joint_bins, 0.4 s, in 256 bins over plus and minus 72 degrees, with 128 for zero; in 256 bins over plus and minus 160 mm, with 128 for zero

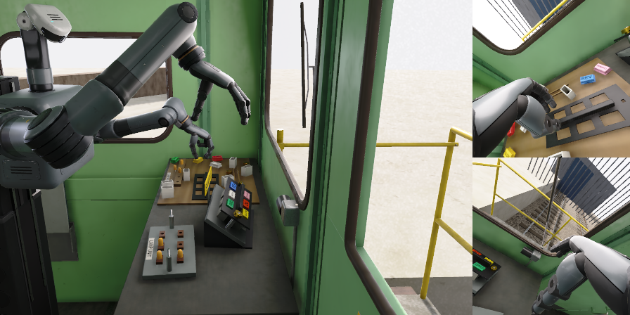R joints 80 65 -35 95 -108 100 -139, 561 -151 429, 0 0 -100, 100 0 0, 96, tips 17 -13 122, 29 106 123, 6 107 125, -18 107 121. L joints -26 52 21 134 39 -76 36, 426 454 133, 0 0 -100, -95 -33 0, 23, tips 17 -27 124, 25 -67 124, 6 -67 125, -13 -40 67. Torso joints 687. Base. Camera 655 -1095 639, -5 95 -31, 100 6 1

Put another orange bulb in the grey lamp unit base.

128 128 128 128 128 128 128 255 128 128 128 128 128 128 128 128 128 128 128 128 109 110 139 130 113 128 138 61 128 128 128 128 128 128 128 128 128 128 128 128 128 128 128 128
